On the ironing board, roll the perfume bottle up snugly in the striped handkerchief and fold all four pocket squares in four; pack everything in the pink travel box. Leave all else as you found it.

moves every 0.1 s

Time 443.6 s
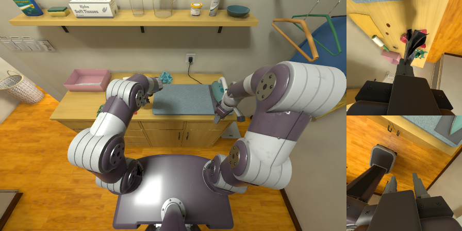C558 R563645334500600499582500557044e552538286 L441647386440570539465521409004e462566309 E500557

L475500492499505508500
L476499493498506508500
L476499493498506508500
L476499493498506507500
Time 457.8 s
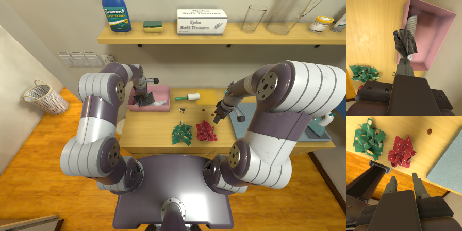C558 R564644334500600499582500557044e555538285 L455645381501597524501476597004e455557304 E500557

B512533499
B510527500
B508522500
B506516500
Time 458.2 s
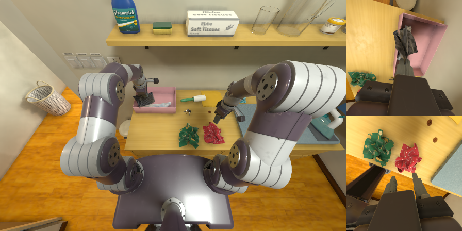C558 R564644334500600499582500557044e554538286 L455645381501597524501476597004e454557305 E500557

B504510500
hold
hold
hold
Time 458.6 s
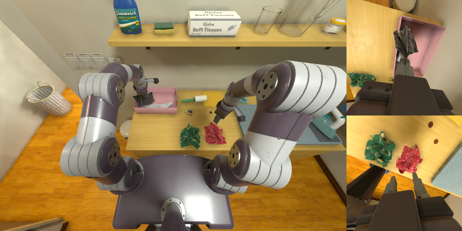C558 R563644334500600499582500557044e552538286 L455645381500597524501476597004e452557305 E500557

hold
hold
hold
hold
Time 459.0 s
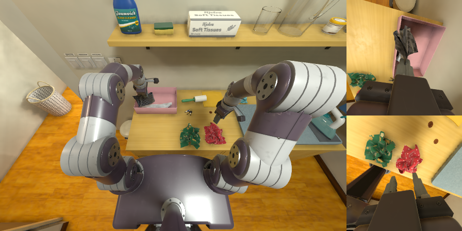C558 R563644334500600499582500557044e552538286 L455645381500597524501476597004e453557305 E500557

hold
hold
hold
hold
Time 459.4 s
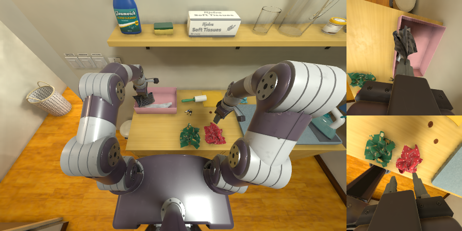C558 R563644334500600499582500557044e552538286 L454645381500597524501476597004e452557305 E500557

hold
hold
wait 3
L496499512503500500500
L492500526507500500500
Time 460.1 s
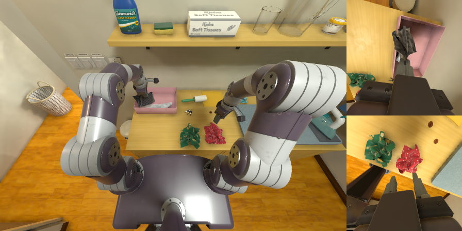C558 R563644334500600500582500557044e552538287 L454645383500597526501474597004e452557307 E500557

L491501531508499500500
L491501530508499500500
L493501528508500501500
L494502527509500501500
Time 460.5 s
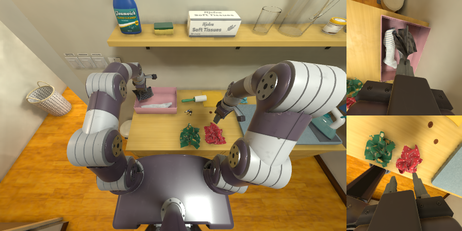C558 R563644334500600499582500557044e552538286 L451646396500593536500464593004e451562312 E500557

L496504526508499500500
L497507526508500500500
L497511526507500500500
L497514525507500500500
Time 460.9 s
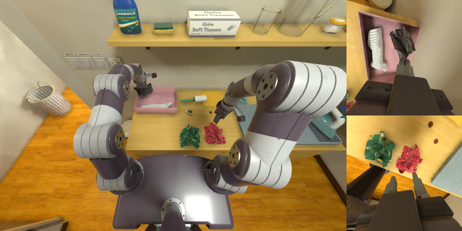C558 R563644334500600500582500557044e552538286 L449649408500589545500455589004e450568319 E500557

L498516522507500500500
L498517517507500500500
L499518513506500500500
L499518510
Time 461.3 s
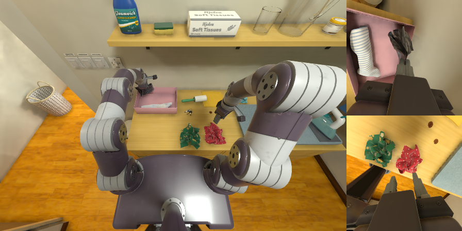C558 R563644334500600500582500557044e552538286 L449657416500585553500447585004e450576323 E500557

L500519508503500500500
L500520507
L500522505502500500500
L500521502502500500500
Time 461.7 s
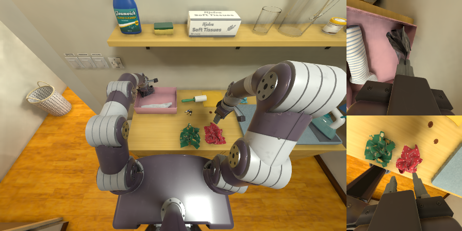C558 R563644334500600500582500557044e552538286 L449666420500584555500445584004e450583327 E500557

L499513500
hold
hold
hold
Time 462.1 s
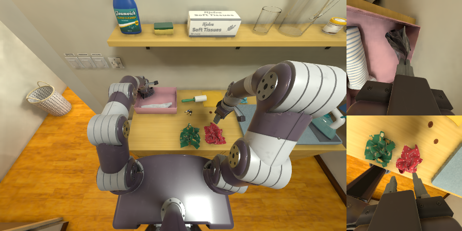C558 R563644334500600499582500557044e552538286 L449669420500583556500444583004e450585328 E500557

hold
hold
hold
hold
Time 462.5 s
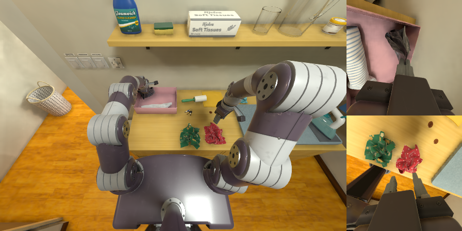C558 R563644334500600499582500557044e552538286 L449669420500583556500444583004e450585328 E500557

hold
hold
hold
hold
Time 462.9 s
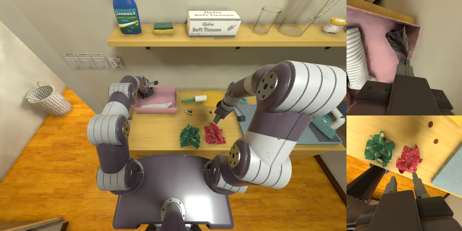C558 R563644334500600499582500557044e552538286 L449669420500583556500444583004e450585328 E500557

hold
L500497506498502502500
L499496513496505504500
L499496514495507504500
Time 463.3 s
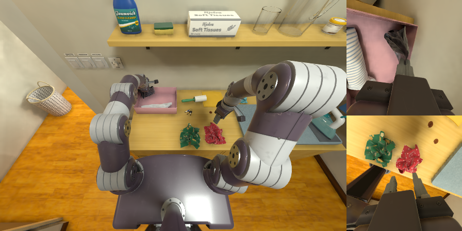C558 R563644334500600500582500557044e552538286 L449669423499585553504447585004e450588331 E500557

L499497511495507504500
L499498508495507504500
L499499504496506503500
L499501500498503502500
